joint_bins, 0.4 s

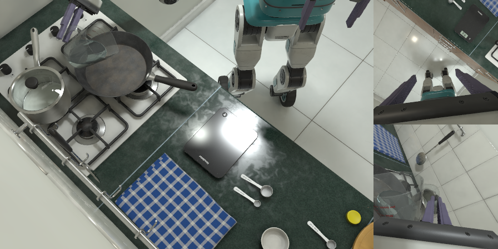R joints -7 48 83 84 -112 72 -89, 316 -821 241, 89 -39 -25, -8 -67 74, 10. L joints 126 6 -85 80 -56 103 -101, 372 -26 326, 0 0 -100, 0 -100 0, 128. Torso joints 383. Camera 1049 -451 1158, -41 1 -91, 4 100 -1

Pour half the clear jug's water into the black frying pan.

127 114 126 146 126 120 119 0 128 128 128 128 128 128 128 255 128
